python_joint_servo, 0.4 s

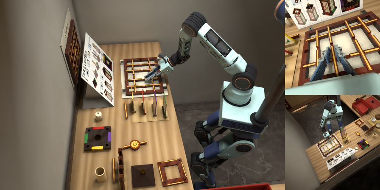R joints 12 51 -27 119 117 61 28, 560 -166 33, 72 26 -64, 34 -94 -1, 20. Torso joints 369. Base. Camera 299 983 1173, 17 -65 -74, -97 -25 0
arm.servo_j([0.213, 0.898, -0.477, 2.074, 2.038, 1.060, 0.484])
arm.gripper.move(0.020)
torso.move(0.369)
base.move(0.000, 0.000, 0.000)

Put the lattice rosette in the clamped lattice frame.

arm.servo_j([0.209, 0.887, -0.480, 2.076, 2.028, 1.052, 0.495])
arm.gripper.move(0.030)
